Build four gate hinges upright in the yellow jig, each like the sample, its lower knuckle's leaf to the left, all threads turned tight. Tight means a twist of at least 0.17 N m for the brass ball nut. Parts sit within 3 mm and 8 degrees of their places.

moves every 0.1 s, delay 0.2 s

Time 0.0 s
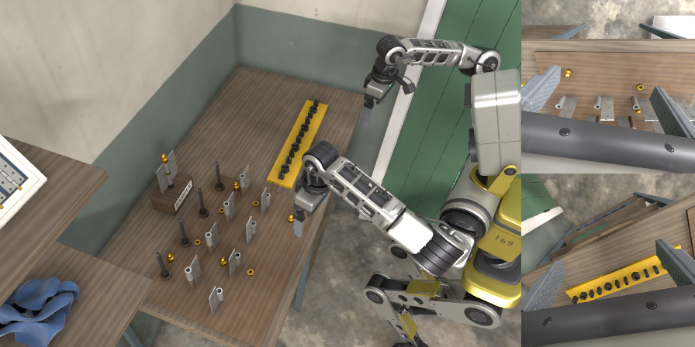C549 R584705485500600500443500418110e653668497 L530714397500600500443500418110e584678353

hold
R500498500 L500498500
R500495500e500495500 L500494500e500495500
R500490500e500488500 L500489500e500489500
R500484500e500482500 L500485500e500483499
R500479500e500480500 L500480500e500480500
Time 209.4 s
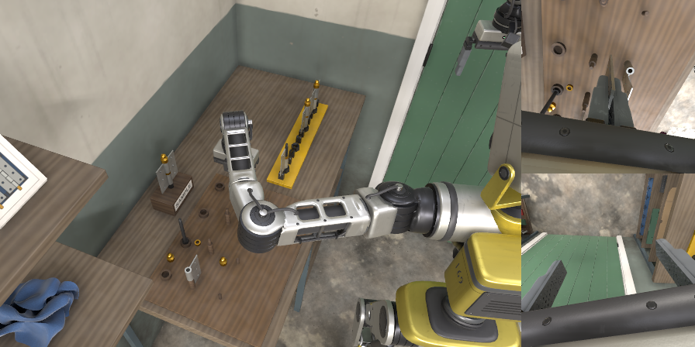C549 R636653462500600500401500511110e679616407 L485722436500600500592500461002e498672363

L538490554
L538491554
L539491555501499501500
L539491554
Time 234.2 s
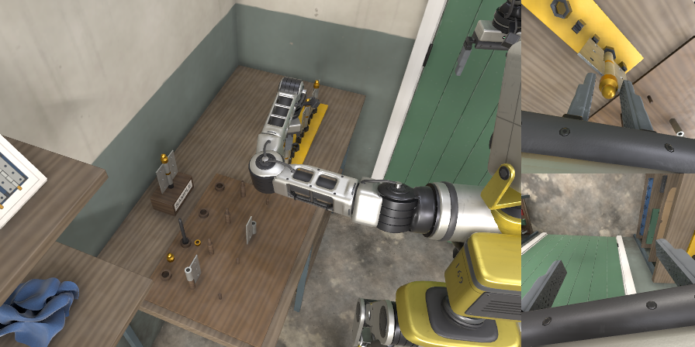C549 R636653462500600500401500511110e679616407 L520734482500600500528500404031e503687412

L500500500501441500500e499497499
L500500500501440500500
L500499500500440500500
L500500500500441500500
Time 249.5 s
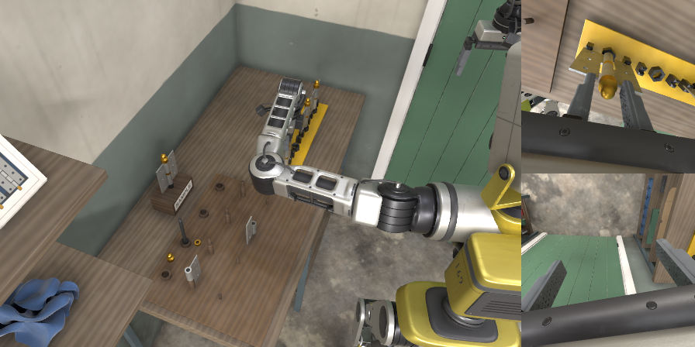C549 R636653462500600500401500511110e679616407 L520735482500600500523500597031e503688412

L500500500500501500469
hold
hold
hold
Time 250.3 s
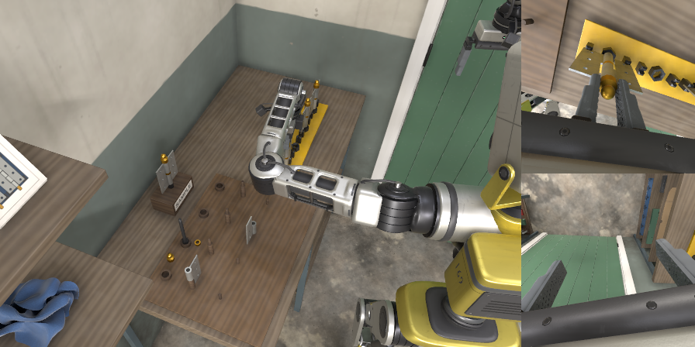C549 R636653462500600500401500511110e679616407 L520735482500600500529500596020e503688412

L500500500500555501500
L500500500500555501500
L500500500500555500500
L500500500500555500500
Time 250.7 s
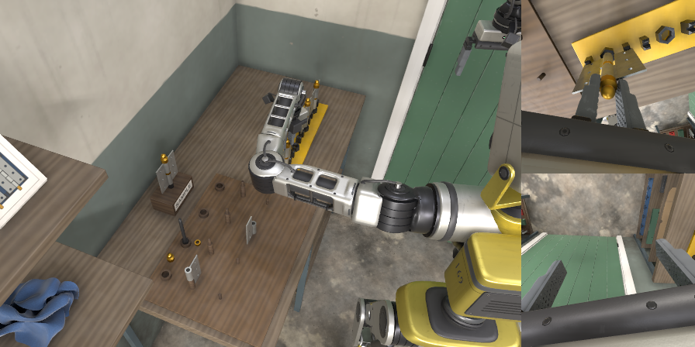C549 R636653462500600500401500511110e679616407 L520735482500600500588500548020e503687412

L500500500500555500500
L499500500500555500500
L499500500500555500500
L500500500500555501500
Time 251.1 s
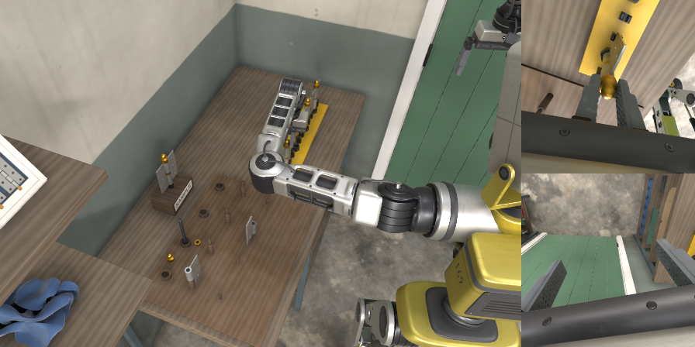C549 R636653462500600500401500511110e679616407 L520735482500600500595500468020e503687412

L500500500500556501500
L499500500500556500500
L499500500500555500500
L500500500500500500500
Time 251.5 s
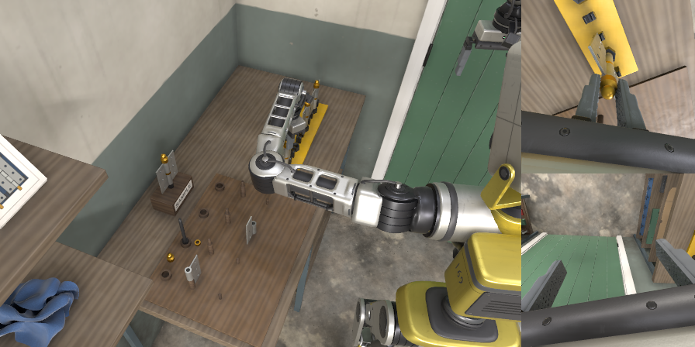C549 R636653462500600500401500511110e679616407 L520735482500600500541500409020e503687412

hold
hold
hold
hold
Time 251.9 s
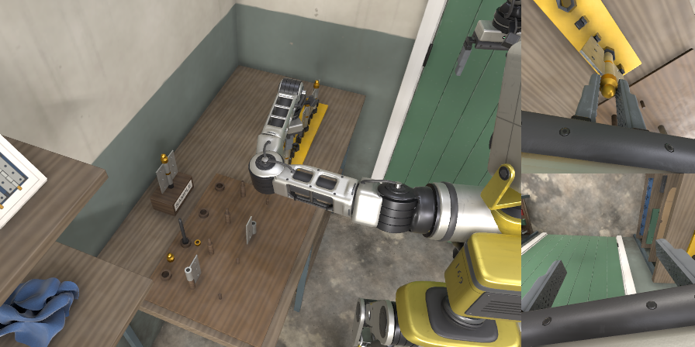C549 R636653462500600500401500511110e679616407 L520735481500600500531500405020e503688412

L500500501500502500500
L500500501500519500500
L500500500500538500500
L500500500500548500500
L500500500500547500500
L500500500500530500500
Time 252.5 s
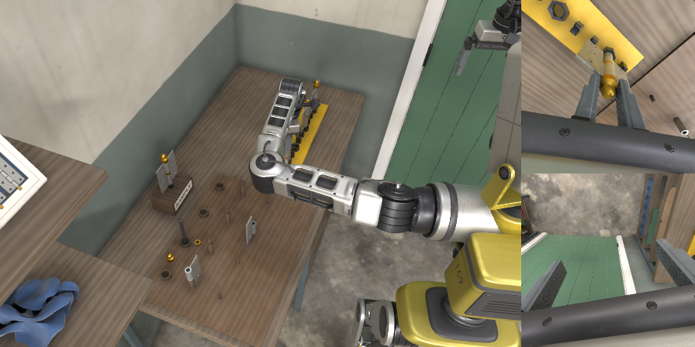C549 R636653462500600500401500511110e679616407 L520735482500600500505500400021e503688412

hold
L500500500500502500500
hold
L500500500500500500517
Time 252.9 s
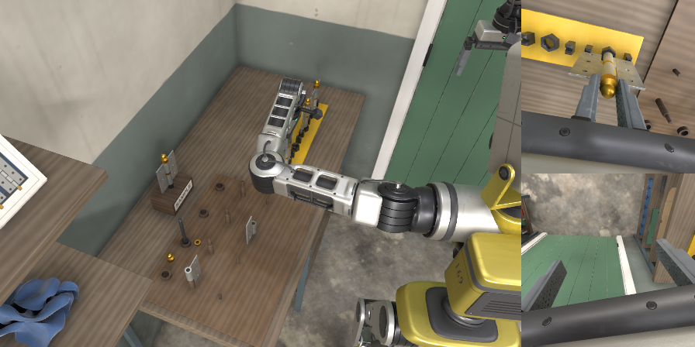C549 R636653462500600500401500511110e679616407 L520735482500600500461500408020e503688412

hold
hold
hold
hold
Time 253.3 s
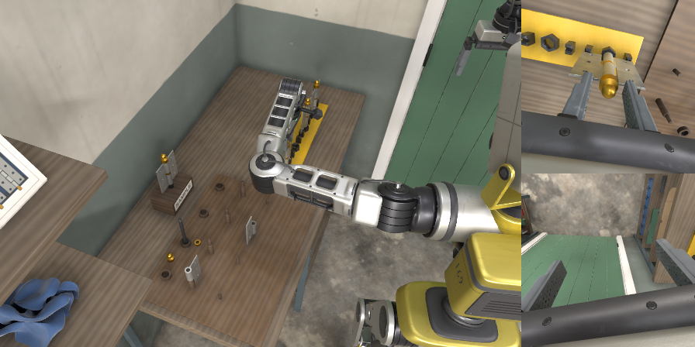C549 R636653462500600500401500511110e679616407 L520735482500600500461500408037e503688412

hold
L500483500
L498467497500499500504
L486466486500492500500
L472476473500483500500
L461489463500477500500
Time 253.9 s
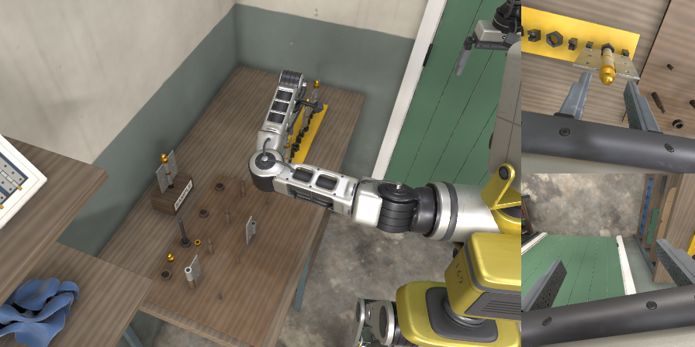C549 R636653462500600500401500511110e679616407 L519726481500600500463500407041e503686412

L456499458500474500500
L455504457500473500500
L455505457500472499500
L455505456500472499500e498483457
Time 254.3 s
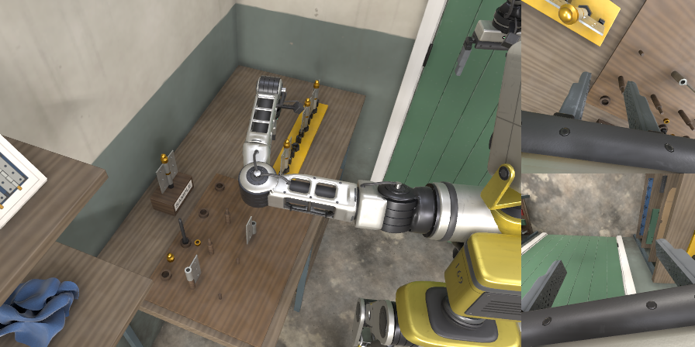C549 R636653462500600500401500511110e679616407 L502722464500600500497500400041e497680396

L454505456499473500500
L455505457500473500500
L455504457500473500500
L455504456500473500500
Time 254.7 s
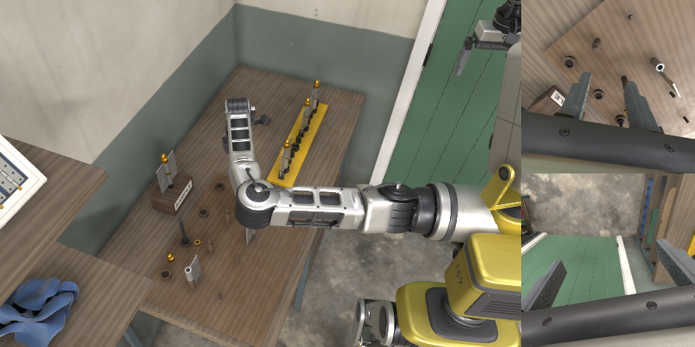C549 R636653462500600500401500511110e679616407 L482725446501600500538500407041e496672377

L454505456499473500500e505494479
L454505457499472501500e504498484
L456505458500473501500
L459505460500475500500
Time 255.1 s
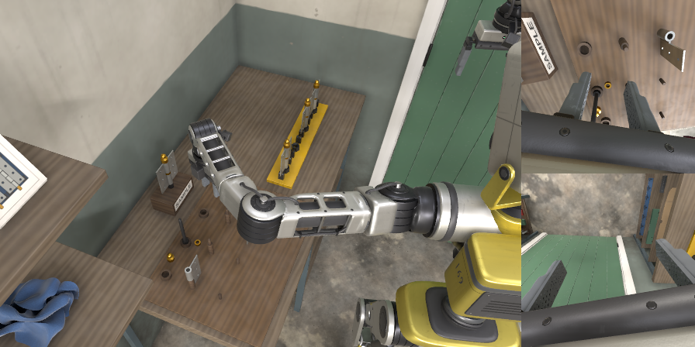C549 R636653462500600500401500511110e679616407 L462727427501600500572500430041e498667365

L464506465500478500500
L477510478500486501500
L489513490500494501500
L497509497
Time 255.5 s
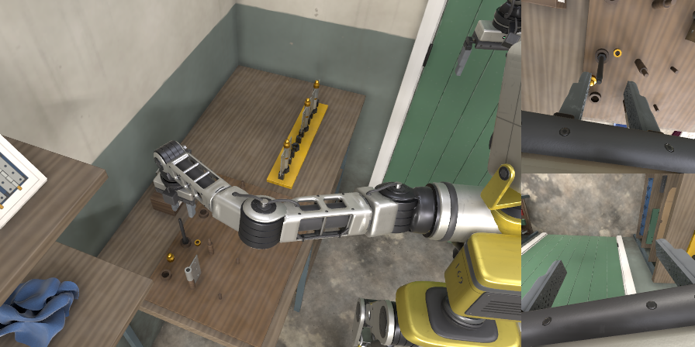C549 R636653462500600500401500511110e679616407 L446729411501600501592500460041e499667363

hold
L500501500499500500500
hold
L500500501
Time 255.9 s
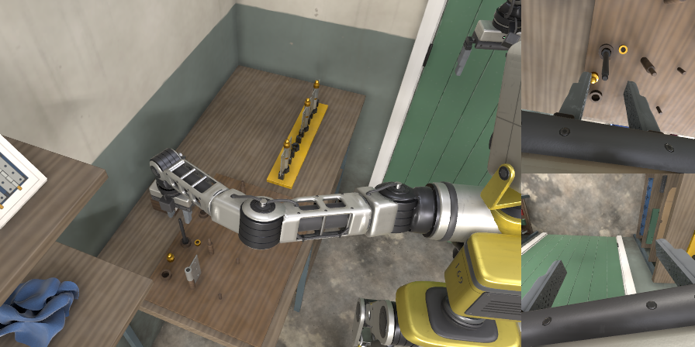C549 R636653462500600500401500511110e679616407 L444732409500600501593500462041e499668363

L500501501
L499510502500501500500
L498521503501502500500
L498531503
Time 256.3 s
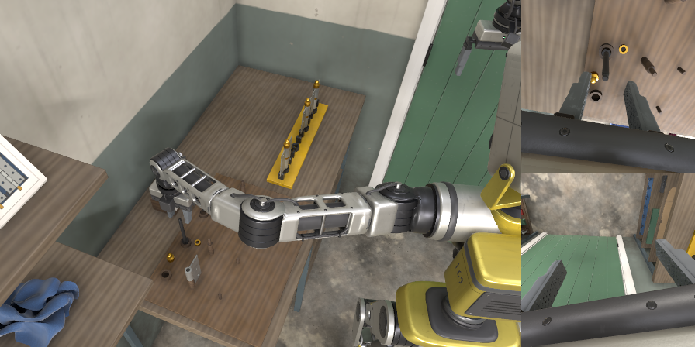C549 R636653462500600500401500511110e679616407 L444733410500600500593500463041e499668363

L499534501
L500528501
L500519500
L500509500
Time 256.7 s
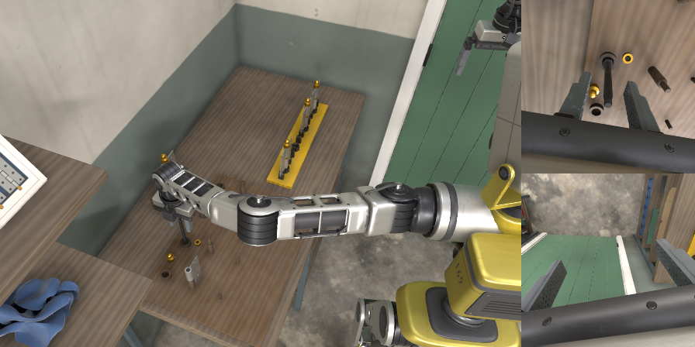C549 R636653462500600500401500511110e679616407 L444746411500600501592500461041e498671366

hold
hold
L500500499500500500460
L500500499500500500460
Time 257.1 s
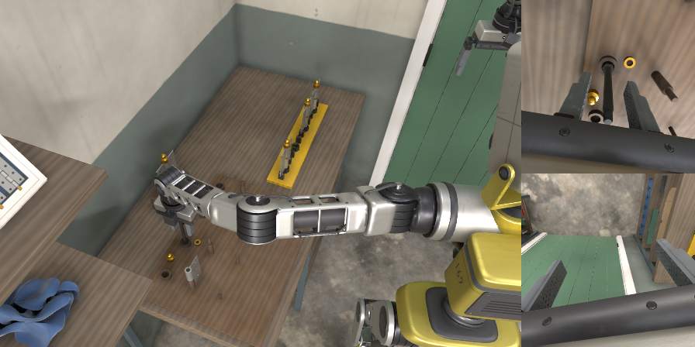C549 R636653462500600500401500511110e679616407 L444750411500600501592500461041e497672368

L500500500500500500477
Le499503500
hold
hold
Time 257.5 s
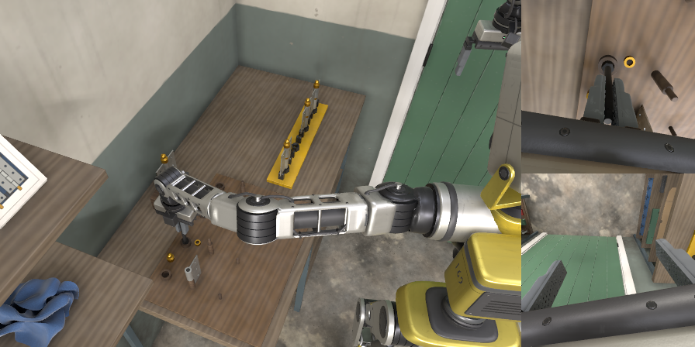C549 R636653462500600500401500511110e679616407 L444750411500600501592500461009e497672367

hold
L500490500
L501480502
L511471512
